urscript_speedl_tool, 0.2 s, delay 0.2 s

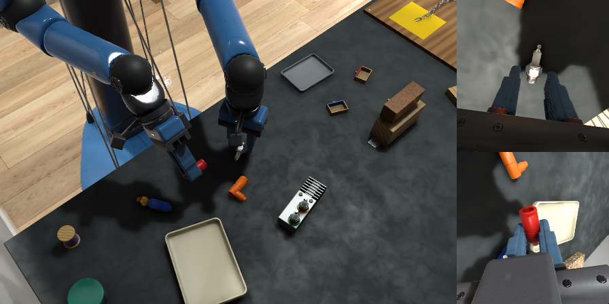R -74 781 468, 46 76 -47, 47 -65 -60, 19. L 33 851 588, 0 100 0, -93 0 36, 33. Camera 1682, 0 83 55, 100 0 0

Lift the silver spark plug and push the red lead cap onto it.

speedl(in_tool([0.000, 0.000, 0.000, 0.00, 0.00, 0.00]), a=5) # right
rq_move(255) # right
speedl(in_tool([0.000, -0.002, 0.019, 0.00, 0.00, 0.00]), a=5) # left
rq_move(164) # left
